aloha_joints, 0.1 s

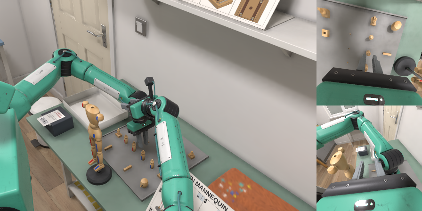R joints 88 13 -75 88 -51 51 -46, 522 203 1143, -30 86 -41, 94 33 0, 33. L joints 96 50 -106 103 -84 67 -22, 596 229 891, 6 -20 -98, -96 -29 0, 20. Torso joints 591. Base. Camera 247 -639 1795, 34 73 -60, 92 -39 5
[1.671, 0.870, -1.844, 1.795, -1.474, 1.169, -0.389, 0.18, 1.535, 0.219, -1.316, 1.529, -0.885, 0.896, -0.797, 0.30, 0.591, 0.000, 0.000, 0.000]

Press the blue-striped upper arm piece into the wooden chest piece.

[1.671, 0.871, -1.843, 1.796, -1.473, 1.169, -0.389, 0.18, 1.534, 0.221, -1.316, 1.532, -0.885, 0.894, -0.796, 0.30, 0.591, 0.000, 0.000, 0.000]
